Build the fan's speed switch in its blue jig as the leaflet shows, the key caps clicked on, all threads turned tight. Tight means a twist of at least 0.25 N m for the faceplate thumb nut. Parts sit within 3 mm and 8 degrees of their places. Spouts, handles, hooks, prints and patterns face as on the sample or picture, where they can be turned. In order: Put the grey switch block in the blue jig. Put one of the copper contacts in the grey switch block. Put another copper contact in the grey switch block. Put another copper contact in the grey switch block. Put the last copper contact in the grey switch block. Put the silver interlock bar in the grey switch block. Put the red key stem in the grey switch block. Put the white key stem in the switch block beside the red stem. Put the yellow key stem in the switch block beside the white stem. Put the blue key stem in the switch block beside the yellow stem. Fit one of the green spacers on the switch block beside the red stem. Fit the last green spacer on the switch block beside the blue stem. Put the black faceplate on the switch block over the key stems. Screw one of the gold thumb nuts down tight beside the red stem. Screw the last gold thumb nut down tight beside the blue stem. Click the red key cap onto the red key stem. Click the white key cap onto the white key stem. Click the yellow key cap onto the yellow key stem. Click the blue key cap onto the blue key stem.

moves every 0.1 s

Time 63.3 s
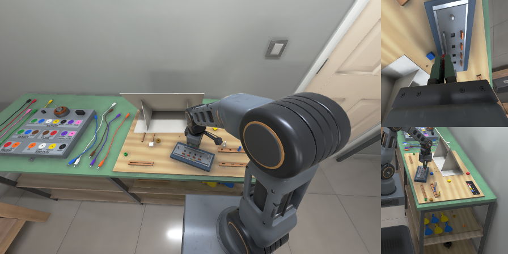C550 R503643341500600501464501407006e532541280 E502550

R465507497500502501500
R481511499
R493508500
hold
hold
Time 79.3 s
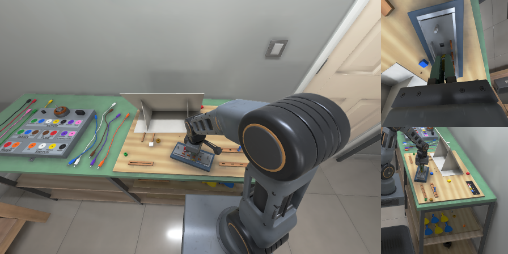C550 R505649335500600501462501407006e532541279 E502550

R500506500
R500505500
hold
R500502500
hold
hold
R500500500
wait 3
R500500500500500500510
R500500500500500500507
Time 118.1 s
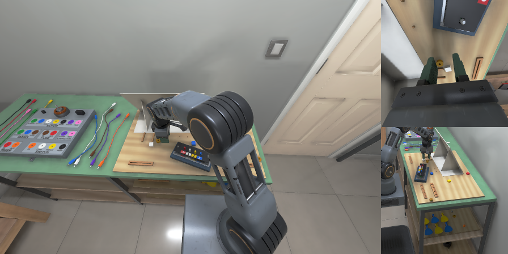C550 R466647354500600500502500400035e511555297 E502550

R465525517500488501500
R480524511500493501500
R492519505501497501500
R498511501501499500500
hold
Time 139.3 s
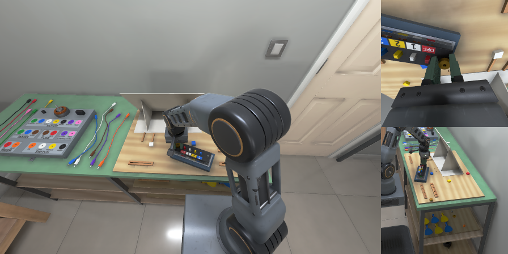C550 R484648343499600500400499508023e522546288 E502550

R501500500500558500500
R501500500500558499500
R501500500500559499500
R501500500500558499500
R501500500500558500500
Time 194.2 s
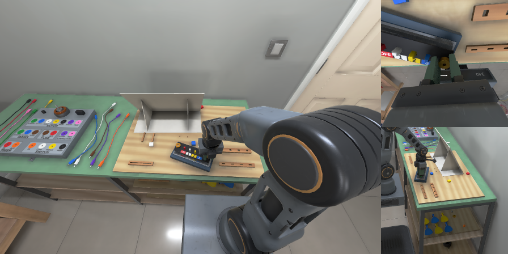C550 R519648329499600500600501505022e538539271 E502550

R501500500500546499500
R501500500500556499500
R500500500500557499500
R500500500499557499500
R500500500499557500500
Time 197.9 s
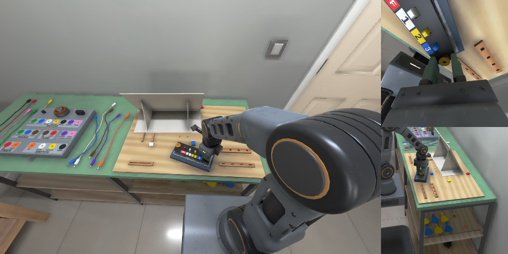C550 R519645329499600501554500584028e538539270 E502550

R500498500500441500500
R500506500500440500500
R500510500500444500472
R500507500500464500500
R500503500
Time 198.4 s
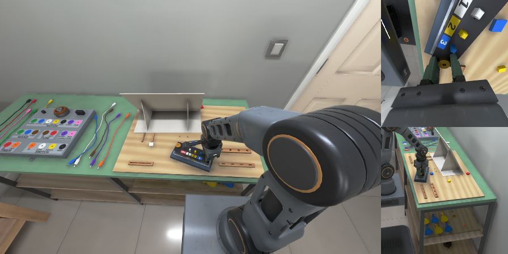C550 R519648329499600501471499596024e538539271 E502550

hold
hold
hold
hold
hold
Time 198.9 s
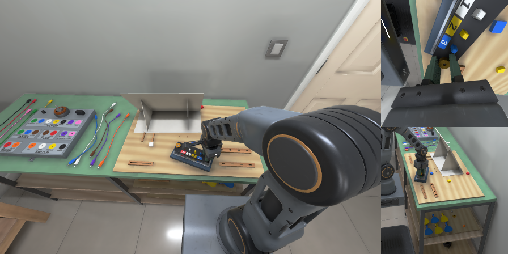C550 R519648329499600501471499596023e538539271 E502550

R500501500500516500500
R500501500500532500500
R500501500500540500500
R500501500500538500500
R500501500500526500500
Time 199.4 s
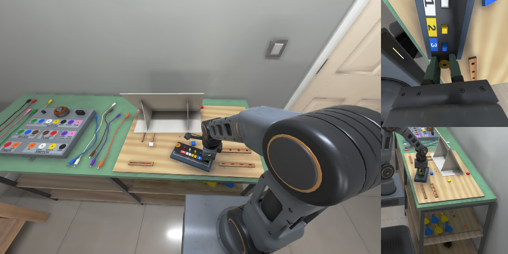C550 R519648329499600501524500597023e538539271 E502550

hold
hold
hold
R500501500499502500510
R500501500499502500506
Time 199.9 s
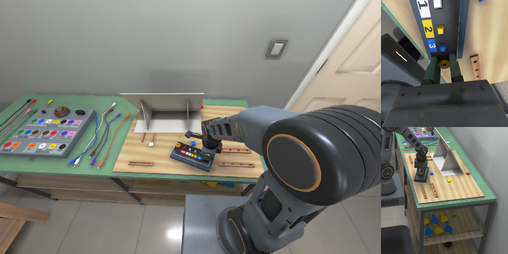C550 R519648329499600500528500596023e538539272 E502550

R500501500500501500500
hold
hold
hold
hold
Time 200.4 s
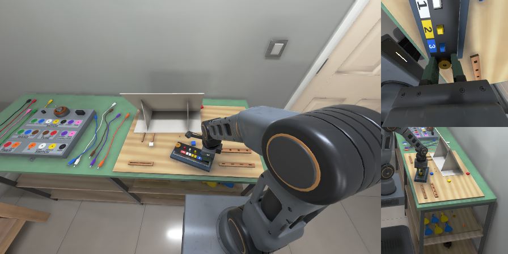C550 R519648329499600500529500596029e538539272 E502550

hold
R500492500
R501485501
R506484507500501500500
R513489516501502501503
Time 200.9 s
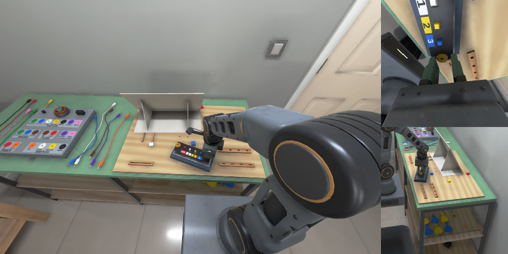C550 R521643331499600501530500595029e539538269 E502550

R523496530502506502500
R531501542504510503500
R536504551505514504500
R536506555506516505500
R533507558507517505500
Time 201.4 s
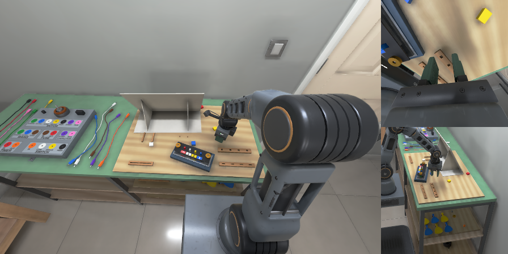C550 R538644355493599509550496586032e541541282 E502550

R529508561507518505500
R522508564506518506500
R513509565506517507500
R502509567506517507500
R490508566506517508500
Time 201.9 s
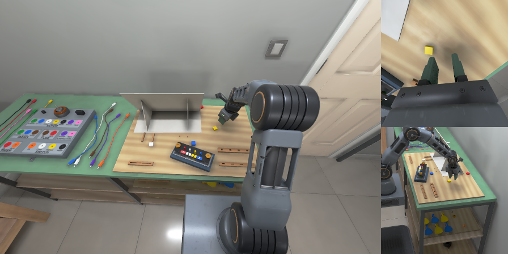C550 R545648389486596522575496566032e546553305 E502550

R477508562506517508500
R466507559505517509500
R458506556505517509500
R456507554505516509500
R458508549504513509500
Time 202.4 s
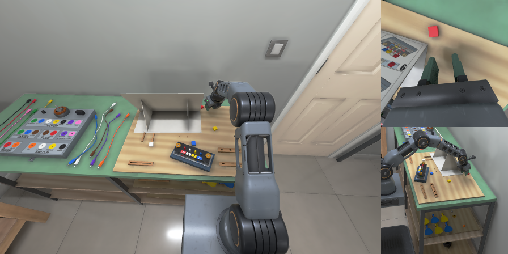C550 R527651418479591535591505542032e541570322 E502550

R462509543503510507500
R472509531502507504500
R482508518502503502500
R492505508
R497502503
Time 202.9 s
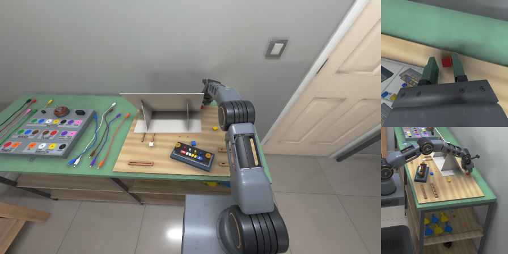C550 R518655430477589539593509535032e536584330 E502550

hold
hold
R500504501
R501508501
R501509501
R501508501
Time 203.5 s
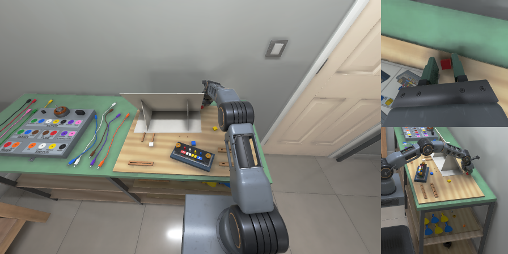C550 R518658430477589539593509535032e536586331 E502550

R500506501
R500503500
hold
hold
R500500500
R500500500500501500468
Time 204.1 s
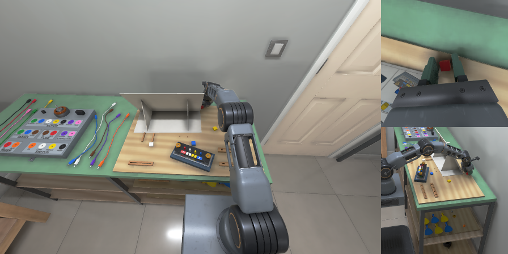C550 R518659430477589539593509534032e536587332 E502550

hold
hold
R500500500
hold
hold
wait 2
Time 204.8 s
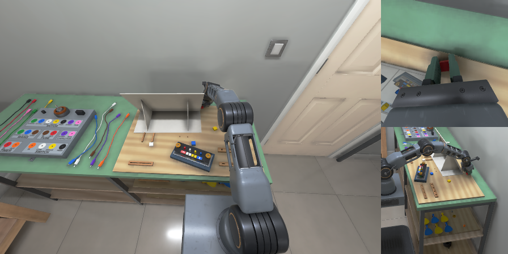C550 R518659430478589539594509534020e535587331 E502550

R501492499
R503483496500499500500
R511473484500496500500
R519472470500493500500
R528476457501490500500
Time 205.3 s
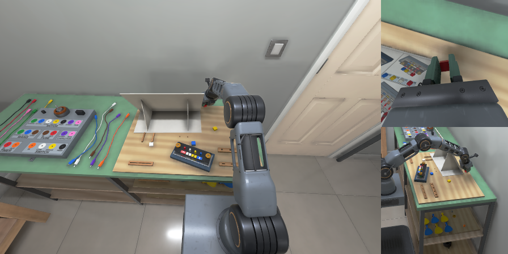C550 R523649422475589538591508540020e538575326 E502550

R534486448501488500500
R535492443501487500500
R533494440501486499500
R527494438500485499500
R521493435500485499500
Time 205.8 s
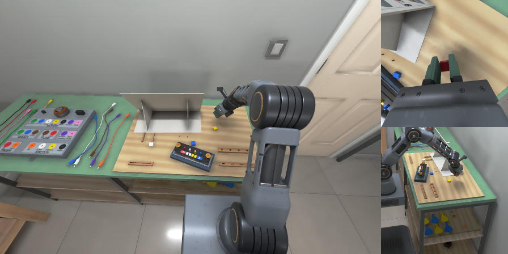C550 R539644391467588533579506561020e547554307 E502550

R510492433500486499500
R497492434501486499500
R479493439501485499500
R464493446500485499500
R450493456500486499500
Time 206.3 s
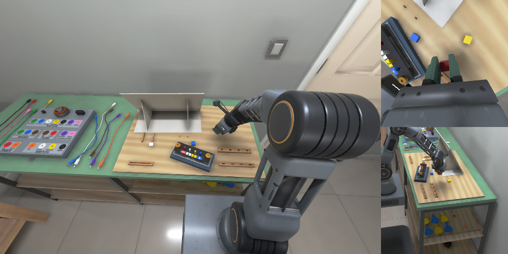C550 R530640360462589526561503579020e545542285 E502550

R443494464500486499500
R439495469500486499500
R438495471501486499500
R441496473501488499500
R448498476500490499500
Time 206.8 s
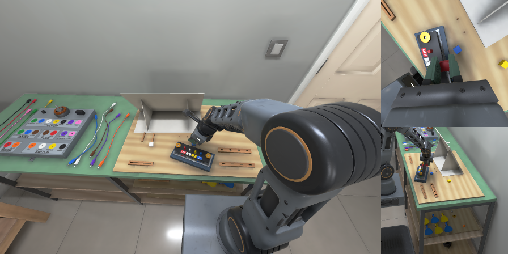C550 R500638345459589519542500591020e538539274 E502550

R462502483500494500500
R476505489500497500500
R488504495
hold
hold
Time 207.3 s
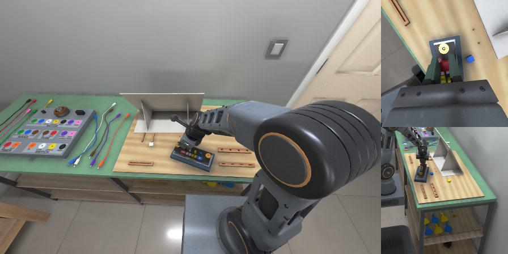C550 R490639341459590517538500593020e536539274 E502550

hold
R500503500
R500505501
R499506501
R499505500
R500506499
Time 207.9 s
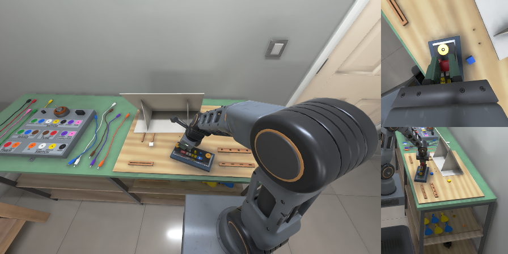C550 R490642341459590517538500593020e535540275 E502550

R500507500
R500505501
R500502500
hold
hold
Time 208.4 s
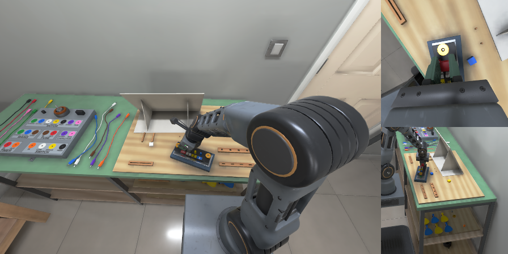C550 R490644341459590517538500593020e534540277 E502550

R500502500
R500504500
R500505500
R500505500
R499505500500500500500
